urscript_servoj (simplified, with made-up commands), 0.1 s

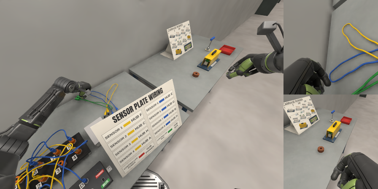R joints 38 60 -2 122 55 -101 75, 468 -356 342, 30 36 -88, 77 -64 0, 11, tips 18 29 107, 17 66 108, 7 44 74, -10 40 66, -21 39 59. L joints 37 46 -33 85 39 -63 4, 582 369 75, 4 22 -97, -98 22 1, 10, tips 17 -29 107, 18 -64 108, 6 -43 74, -10 -40 66, -22 -39 60. Torso joints 453. Base. Head 0 48. Camera 102 0 620, 67 0 -75, 0 -100 0
right: servoj([0.6668, 1.0554, -0.0310, 2.1312, 0.9679, -1.7548, 1.3071])
right: rq_move(226)
right: set_thumb([0.018, 0.029, 0.107])
right: set_index([0.017, 0.066, 0.108])
right: set_middle([0.007, 0.044, 0.074])
right: set_ring([-0.010, 0.040, 0.066])
right: set_little([-0.021, 0.039, 0.059])
left: servoj([0.6492, 0.8006, -0.5761, 1.4820, 0.6814, -1.0977, 0.0704])
left: rq_move(229)
left: set_thumb([0.017, -0.029, 0.107])
left: set_index([0.018, -0.064, 0.108])
left: set_middle([0.006, -0.043, 0.074])
left: set_ring([-0.010, -0.040, 0.066])
left: set_little([-0.022, -0.039, 0.060])
set_torso([0.453])
set_base([0.000, 0.000, 0.0000])
set_head([0.0005, 0.8387])

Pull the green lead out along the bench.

right: servoj([0.6655, 1.0561, -0.0291, 2.1323, 0.9692, -1.7549, 1.3075])
right: rq_move(225)
right: set_index([0.018, 0.066, 0.107])
right: set_ring([-0.010, 0.040, 0.065])
left: servoj([0.6287, 0.7839, -0.5895, 1.4465, 0.6566, -1.0477, 0.0534])
left: rq_move(228)
left: set_index([0.017, -0.064, 0.107])
left: set_little([-0.021, -0.039, 0.060])
set_head([-0.0010, 0.8372])
